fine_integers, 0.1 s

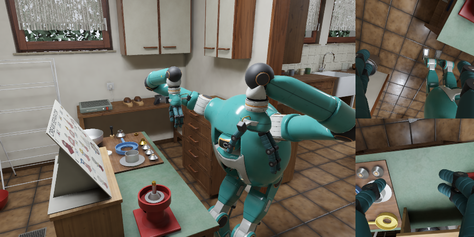R 328 -180 297, 0 1 -100, 31 95 1, 79, tips 0 -53 146, 12 43 145, -12 43 145. L 440 338 355, 0 -1 -100, 9 -100 1, 126, tips 0 75 145, 12 -74 147, -12 -74 147. Base. Camera 983 697 685, -58 -75 -32, -79 61 -1
32798,-17996,29735,-4872,-30991,-145,7932,0,-5315,14584,1152,4327,14486,-1151,4327,14485,44041,33752,35509,31308,1348,-49,12610,0,7514,14544,1152,-7407,14654,-1151,-7407,14654,0,0,0

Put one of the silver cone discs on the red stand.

33853,-21335,26135,-7157,-30551,-150,6596,0,-4415,14384,1152,3727,13785,-1152,3727,13785,44021,33748,35591,31307,1348,-32,12610,0,7514,14544,1152,-7407,14654,-1152,-7407,14654,1,2,0
